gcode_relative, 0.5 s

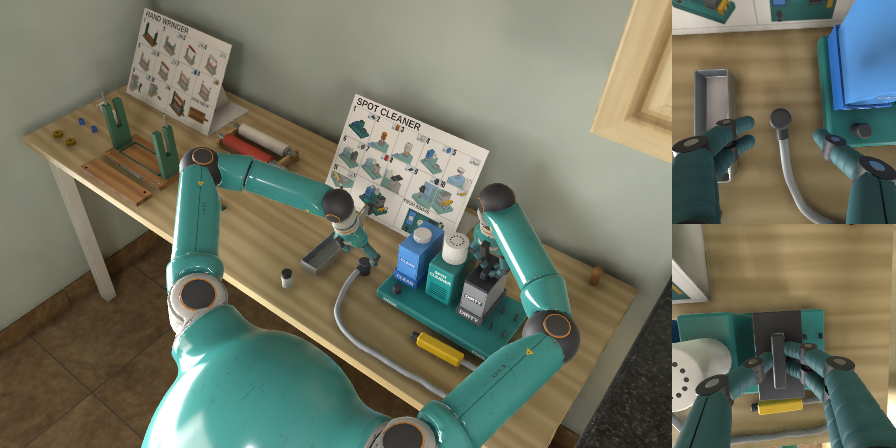R 633 -93 165, 21 -3 -98, -1 -100 3, 7, tips 0 -18 145, 12 7 146, -12 7 146. L 543 205 87, 38 -2 -93, -10 -99 -1, 64, tips 0 41 145, 12 -40 146, -12 -40 147. Base. Camera -340 -430 1219, 56 46 -69, 63 -78 0

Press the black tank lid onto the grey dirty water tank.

T1 G91 G1 X0.4 Y-0.7 Z-8.5 A0.0 B0.0 C0.0 S0.2
T1 M100 (thumb) 0.0 1.0 -0.2
T1 M100 (index) 0.0 2.0 1.9
T2 G91 G1 X0.0 Y0.0 Z0.0 A0.0 B0.0 C0.0 S64.9
